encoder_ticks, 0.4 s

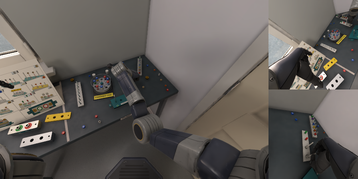R joints -41 55 23 43 -51 -76 61, 628 24 49, 0 0 -100, 84 -54 0, 0, tips 17 36 106, 19 53 108, 6 43 72, -10 40 64, -21 39 58. L joints -83 -67 144 108 81 -109 -5, 317 470 311, 0 0 -100, -100 0 0, 72, tips 15 12 123, 15 -106 124, 6 -44 75, -10 -40 66, -21 -39 60. Torso joints 581. Base. Head 0 52. Camera 108 3 635, 61 0 -79, 0 -100 0
1580,2669,2315,2539,1470,1188,2742,0,17,36,106,19,53,108,6,43,72,-10,40,64,-21,39,58,1102,1288,3685,3274,2964,807,1986,72,15,12,123,15,-106,124,6,-44,75,-10,-40,66,-21,-39,60,581,0,0,2048,2049,2639

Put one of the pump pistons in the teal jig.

1575,2688,2311,2572,1474,1148,2711,0,18,40,105,20,50,107,6,44,67,-10,41,60,-21,40,54,1102,1288,3685,3274,2964,807,1986,71,15,12,123,16,-106,124,6,-43,75,-10,-40,67,-21,-39,60,581,0,0,2048,2049,2639
